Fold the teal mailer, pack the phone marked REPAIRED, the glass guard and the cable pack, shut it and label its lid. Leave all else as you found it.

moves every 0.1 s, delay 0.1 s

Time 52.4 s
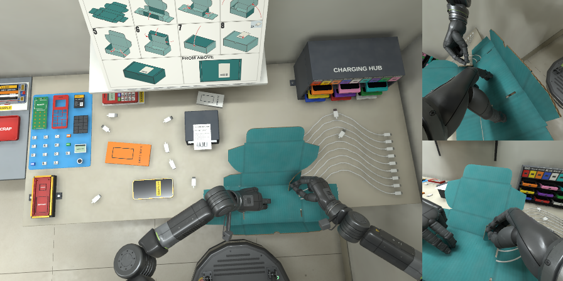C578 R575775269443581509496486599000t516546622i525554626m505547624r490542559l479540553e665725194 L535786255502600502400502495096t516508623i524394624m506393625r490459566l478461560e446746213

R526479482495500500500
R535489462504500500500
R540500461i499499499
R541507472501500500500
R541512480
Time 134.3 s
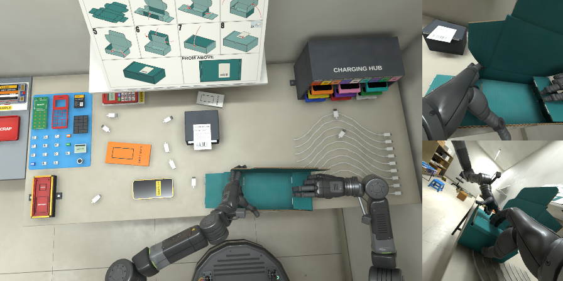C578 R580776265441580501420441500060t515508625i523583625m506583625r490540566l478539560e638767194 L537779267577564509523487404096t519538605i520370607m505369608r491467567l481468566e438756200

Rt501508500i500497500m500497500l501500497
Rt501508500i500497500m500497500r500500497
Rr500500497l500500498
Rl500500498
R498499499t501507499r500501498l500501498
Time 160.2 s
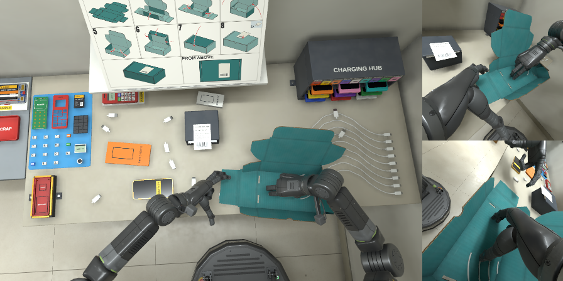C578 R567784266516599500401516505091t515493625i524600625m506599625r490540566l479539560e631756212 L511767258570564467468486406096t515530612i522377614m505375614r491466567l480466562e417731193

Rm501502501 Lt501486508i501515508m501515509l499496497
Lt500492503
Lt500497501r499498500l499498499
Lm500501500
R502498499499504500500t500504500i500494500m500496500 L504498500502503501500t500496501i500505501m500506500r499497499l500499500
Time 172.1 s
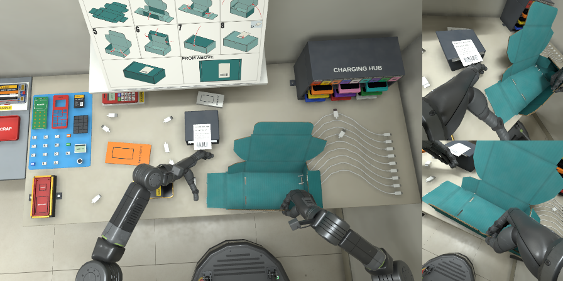C578 R564776253469593479491520598000t516532624i523545624m505545623r490543556l478542551e640761199 L497771277567560457472466410096t515536606i521370607m504371609r487372607l469378587e426731204

Lr497513505l495511508
Lr494513505l496511508
Lr496513504l496511507
Lr498513503l497512506
Lr501513502l497512506
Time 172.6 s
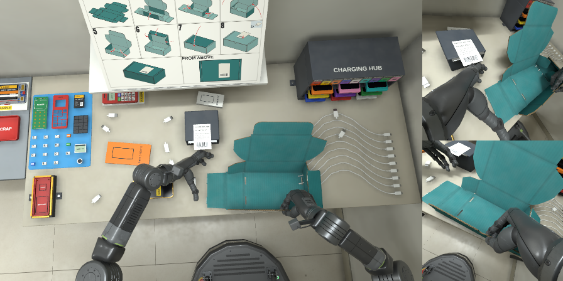C578 R564776253469593479491520598000t516532624i523545624m505545623r490543556l478542551e640761199 L497771277567560457472466410096t515537606i521370607m504371609r481393617l463394601e426731204

Lr501513502l498513505
Lr502513501l500512504
Lr502513500l502511503
Lr502513499l504511502
Lr502513499l505511502
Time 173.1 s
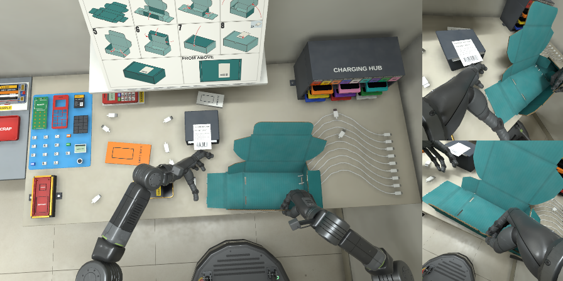C578 R564776253469593479491520598000t516532624i523545624m505545623r490543556l478542551e640761199 L497771277567560457472466410096t515537606i521370607m504371609r483413619l461413609e426731204

Rt501529487i495486492 Lr501512498l505511501
R500500500 L503502499r501512497l505511500
R500501500 L509509497500499500500r501512497l504511500
R500503499 L516514494500498500500r502511496l504511499
R500504499 L522516492500498500500r502511495l504511498e502504501
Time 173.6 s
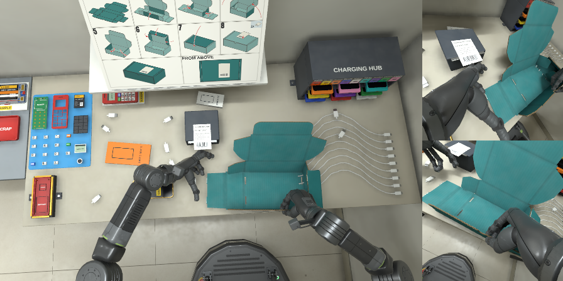C578 R563776253469593479491520598000t516532624i523544624m505545623r490543556l478542551e640761199 L499773277567560457473466410096t515537606i521370607m504370608r485433616l468431610e426732204

L526512492501497500500r502511495l505510498
L529507494501497500500r501510494l505510497
L531503495r501510494l504510496
L530501496500499501500r501509493l504510496
L527499497r501509493l504509495
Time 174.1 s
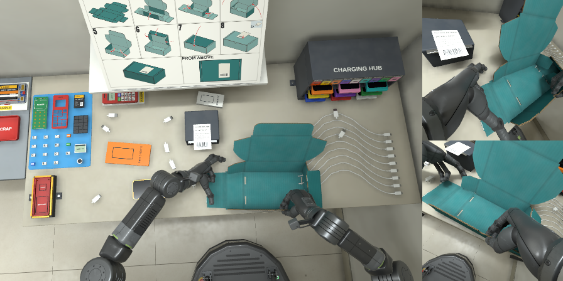C578 R563777253469593479491519598000t516532624i523544623m505545623r490543556l478542551e640762199 L511778274569560460477466409096t515537606i521370607m504369608r488449608l475447607e428734206

L525498497r502508492l504509495
L523498497r501508492l504509494
L521498497r501507492l504508494
L519498498r501507491l504508493
L518499498r501506491l504507493
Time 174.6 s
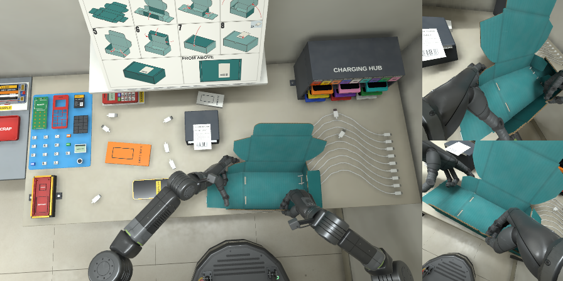C578 R563777253468592479491519598000t516532624i523544623m505545623r490543556l478542551e640762199 L523778273569561460477466409096t515537606i521370607m504369608r490463596l480461599e433734210

L517499498r501505491l503505494
L516498497r501505491l503503495
L514497495500497500500r500504491l502502496e502494503
L512495492501491500500r500503492l502501496
L511495489502486500500r500501493l502500497
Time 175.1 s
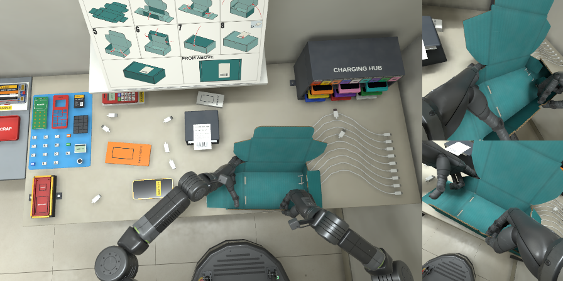C578 R563777253468592479491519598000t516532624i523544623m505545623r490543556l478542551e640762199 L531778272569561461478466409096t515537606i521370607m504369608r491471582l482470590e437734212

R500501498 L511495488502484499500r500500495l502500497
L511496489502484499500r500499495l502500497
L511497490502485499500r500499496l502500497
L512498491502485500500r500499496l502500497
L512498492502485500500r500499496l502500497
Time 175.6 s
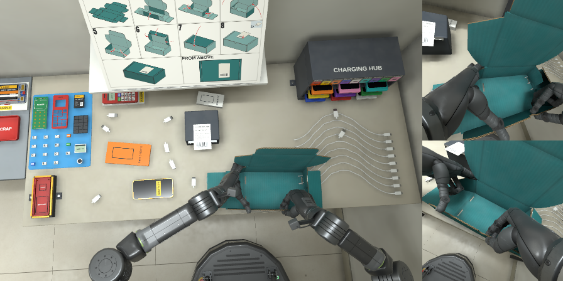C578 R563777253468593479491519598000t516532624i523544623m505545622r490543556l478542551e640762199 L536776268577561483503469405096t515537606i520369606m504369608r491470574l482471583e434733210

L510499494504487500500r500499496l502500497
L507502496506492501500r499498496l502499497
L504505498508496502500m500501501r499498497l501499497
L503506500509498502500r499498497l501499497e503511497
L502506500509499502500l501500497
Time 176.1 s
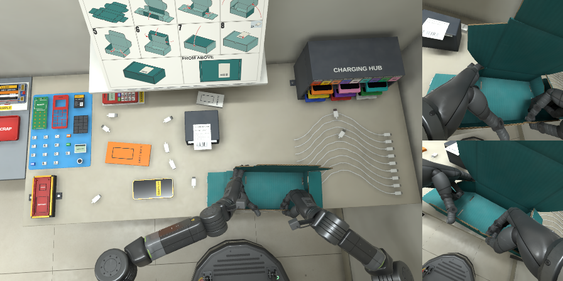C578 R564777253469593479491519598000t516532624i523544623m505544622r490543556l478542551e640762199 L539777267578563499518476405096t515537606i520369606m504369608r491468569l482471579e435739209

L502506499509499502500r500500499l502500496
L502505499508499502500
Ll501499497
Lt496498501m500500499l501499497
Ll501499497
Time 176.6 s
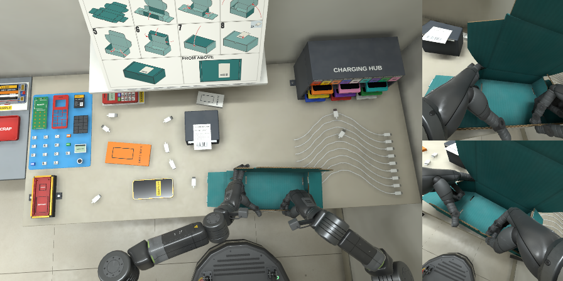C578 R564777253469593479491519598000t516532624i523544623m505544622r490543556l478542551e640762199 L540778268577564509521488403096t519538605i520370607m504369608r491467567l482471575e436743207

Lm501500500l501499496
Rt501530487m500493496 Lt496498502
Rt500525490i496489494m500495496 Lm501501501l501499497
Rt500510497i498496498m500498499
Rt500499500i500501500m500501500
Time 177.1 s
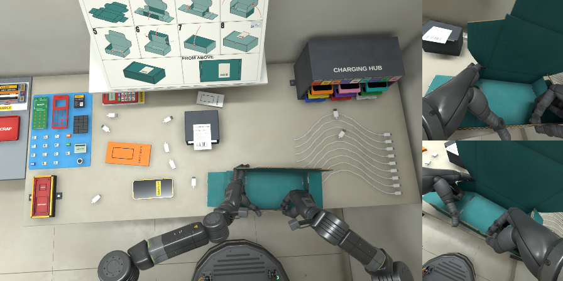C578 R563777253469593479491519598000t516532624i523544623m505544622r490543556l478542551e640762199 L540778268577563508520488403096t518538605i520370607m505369608r491467567l481470570e436743207

Rt500499500m500501500
Rt500499500i501502500m500502500
Rt500499499i501503500m500503500
Rt500496499i501507500m500507501r500499501l500500501
Rt500493500i501514502m500515502r500498504l500498504 Ll501499497
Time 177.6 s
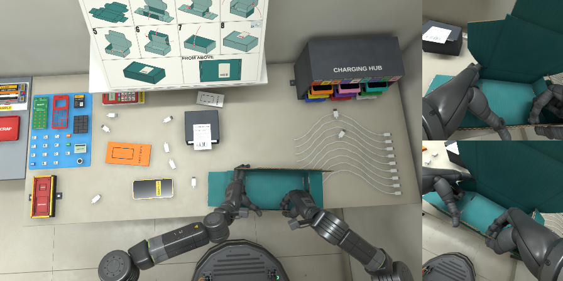C578 R563777253469592478491520598003t515528624i523546623m505547622r490543556l478542551e640762199 L540778268577564508520488403096t519538605i520370607m505369608r491467567l481469569e436743208

Rt500494501i501514502m501515503r500497505l500499503
Rt500499501i500512501m501511502r500499506l501498505 Ll501499497
Rt500503501i500506500m501505501l500500503 Ll501498497
R500498499500505499500t500505500m500502500r500500502l500500503 Ll501498497
R500497497499510497500t500505500m500501500r500500502l500500502 Ll501498497
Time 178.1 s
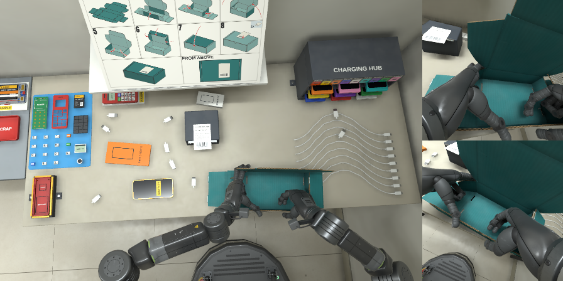C578 R563777253469592478491520598024t515524624i524563625m506563625r490541562l478540556e640762199 L540778268577564508520488403096t519538605i520370607m505369608r491467567l481468566e436743208

R500495496499510497500i500501500m500501500r500500502
R500494496r500500502
R500490497r500500502l501500501
R500485497
R500479498
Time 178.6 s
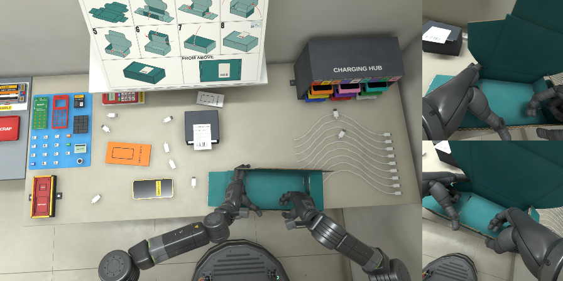C578 R563775252469593481502521598021t515529624i524565625m506565625r490540565l478540558e638762200 L540778268577564508520488403096t519538605i520370607m505369608r491467567l480467564e436743208

R500477499l500499501
R500483500
hold
hold
R500499499
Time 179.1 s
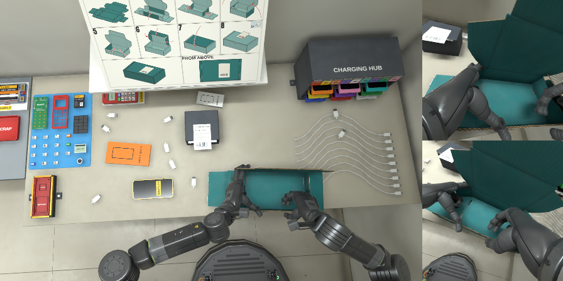C578 R563767251469593481502521598021t515529624i524565625m506565625r490540566l478539560e637759204 L540778268577564508520488403096t519538605i520370607m505369608r491467567l481467564e436743208

hold
R503493500504496502500t500494500i500506500m500506500
R508480502511488507500t500489500i500511500m500512500
R515469503519480511500t500484500i500516500m500516500
R522464503524475514500t500486500i500514500m500514500
R527468502526473515500m500508500
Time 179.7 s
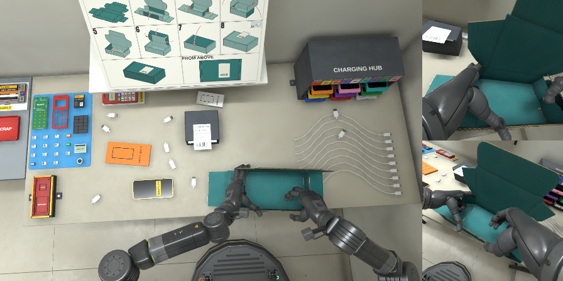C578 R567760253463592490483504598046t515517624i524577625m506578625r490540566l478539560e643758200 L540778268577564508520488403096t519538605i520370607m505369608r491467567l481467564e436743208

R533475501527472516500
R537483501527472516500
R539491502526474515500e516503451
R538498503524477514500e494522468
R538505505524477514500e477536484
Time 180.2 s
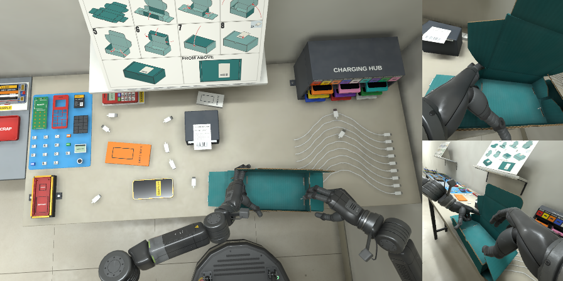C578 R582750254442581506448457574058t515510624i524583625m506583625r490540566l478539560e660754176 L540778268577564508520488403096t518538605i520370607m505369608r491467567l481467564e436743208

R539511507525474514500e468537502
R539516509527472515500
R534522511528471516500
R528527513527472515500
R516531513520478511500
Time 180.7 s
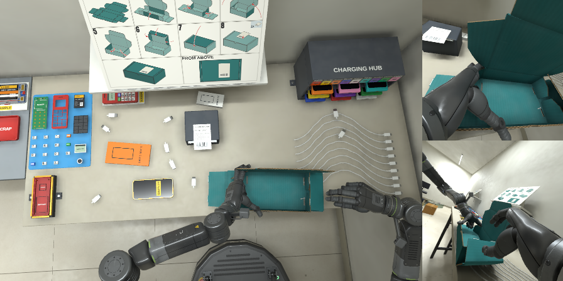C578 R600757259419558507443419518058t515510624i524583625m506583625r490540566l478539560e644768182 L540778268577564508520488403096t519538605i521370607m505369608r491467567l481467564e436743208

R505534513512486506500
R494536510505493502500
R488535507
R481524504
R475512502500500498500
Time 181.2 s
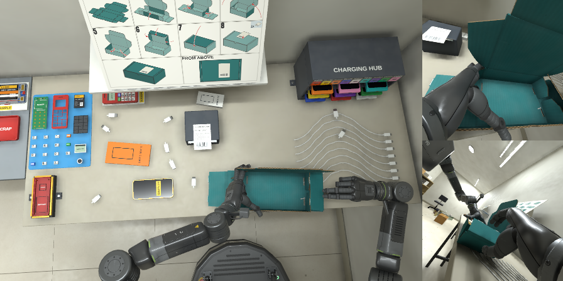C578 R600772264415552503448415501058t515510624i524583625m506583625r490540566l478539560e637769192 L540779268577564508520488403096t519538605i521370607m505369608r491467567l481467564e436743208

R474501501500500494500
R478496500499500488500
R481494500499500486500
R482496499499500486500
R482500499500500487500
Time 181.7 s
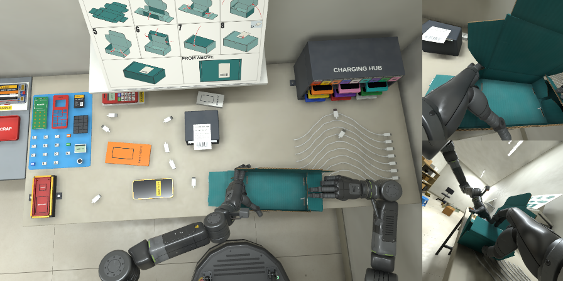C578 R589773264423564502436423502059t515510624i524583625m506583625r490540566l478539560e635770191 L540778268577564508520488403096t519538605i520370607m505369608r491467567l481467564e436743208

R483502500500500487500e506495501
R484504500500500487500
R486504500500500488500t500501500
R490503500500500492500t500502500
hold
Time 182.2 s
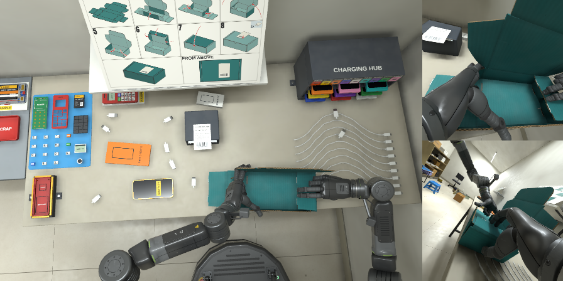C578 R583775264439579502421439502060t515508624i524583625m506583625r490540566l478539560e637768192 L540778268577564508520488403096t519538605i520370607m505369608r491467567l481467564e436743208

Rt500504500
R498499499500500500500
Rt500505500
hold
Rt500503500i500497500m500498500
